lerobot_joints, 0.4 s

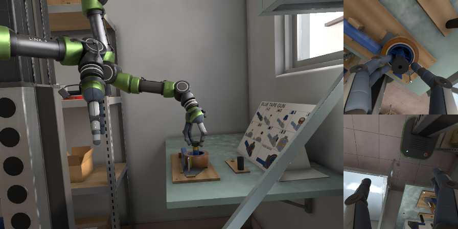R joints -40 -44 130 -37 -103 -69, 183 -220 242, 0 0 -100, -26 96 0, 126, tips 0 -75 146, 12 74 147, -12 74 147. L joints -7 1 79 36 -55 118, 492 118 121, 0 -1 -100, 59 -81 1, 43, tips 0 31 145, 12 -30 147, -12 -30 147. Torso joints 838. Base. Camera 372 -811 338, 3 99 -10, 100 -3 -6
{"right_j1.pos": -39.8, "right_j2.pos": -43.6, "right_j3.pos": 130.4, "right_j4.pos": -36.9, "right_j5.pos": -102.8, "right_j6.pos": -68.7, "right_grip.pos": 100, "right_thumb_x.pos": 0.0, "right_thumb_y.pos": -74.9, "right_thumb_z.pos": 145.6, "right_index_x.pos": 11.5, "right_index_y.pos": 73.6, "right_index_z.pos": 146.7, "right_middle_x.pos": -11.5, "right_middle_y.pos": 73.6, "right_middle_z.pos": 146.7, "left_j1.pos": -6.8, "left_j2.pos": 0.7, "left_j3.pos": 78.5, "left_j4.pos": 35.5, "left_j5.pos": -54.8, "left_j6.pos": 118.4, "left_grip.pos": 34, "left_thumb_x.pos": 0.0, "left_thumb_y.pos": 30.6, "left_thumb_z.pos": 145.0, "left_index_x.pos": 11.5, "left_index_y.pos": -30.1, "left_index_z.pos": 146.9, "left_middle_x.pos": -11.5, "left_middle_y.pos": -29.6, "left_middle_z.pos": 146.6, "t1.pos": 837.7, "forward.pos": 0.0, "left.pos": 0.0, "turn_left.pos": 0.0}

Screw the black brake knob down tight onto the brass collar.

{"right_j1.pos": -39.8, "right_j2.pos": -43.6, "right_j3.pos": 130.4, "right_j4.pos": -36.9, "right_j5.pos": -102.8, "right_j6.pos": -68.7, "right_grip.pos": 100, "right_thumb_x.pos": 0.0, "right_thumb_y.pos": -74.8, "right_thumb_z.pos": 145.6, "right_index_x.pos": 11.5, "right_index_y.pos": 73.6, "right_index_z.pos": 146.8, "right_middle_x.pos": -11.5, "right_middle_y.pos": 73.6, "right_middle_z.pos": 146.8, "left_j1.pos": -6.8, "left_j2.pos": 0.6, "left_j3.pos": 78.5, "left_j4.pos": 35.6, "left_j5.pos": -55.0, "left_j6.pos": 117.9, "left_grip.pos": 33, "left_thumb_x.pos": 0.0, "left_thumb_y.pos": 28.7, "left_thumb_z.pos": 145.5, "left_index_x.pos": 11.5, "left_index_y.pos": -27.2, "left_index_z.pos": 146.9, "left_middle_x.pos": -11.5, "left_middle_y.pos": -27.2, "left_middle_z.pos": 146.6, "t1.pos": 837.7, "forward.pos": -0.2, "left.pos": 0.0, "turn_left.pos": 0.0}
